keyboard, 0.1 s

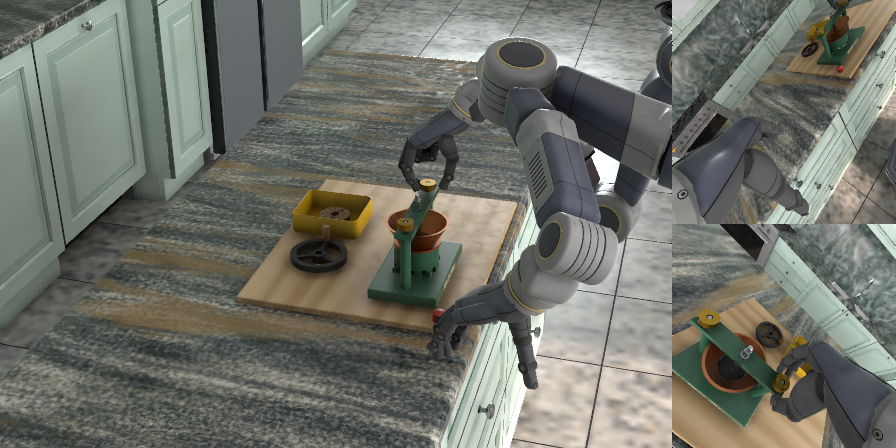R 143 825 1684, 2 100 0, -99 2 17, 31, tips 15 24 124, 24 70 125, 7 70 125, -9 40 64, -22 40 57. L 170 781 1088, 0 100 0, 73 0 -68, 96, tips 15 12 123, 21 -105 124, 4 -106 125, -13 -107 122, -28 -104 102. Base. Camera 1865, -1 47 88, 100 3 0

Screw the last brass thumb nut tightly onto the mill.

R> w1 q12 middle 0 -1 0 little 0 -1 1
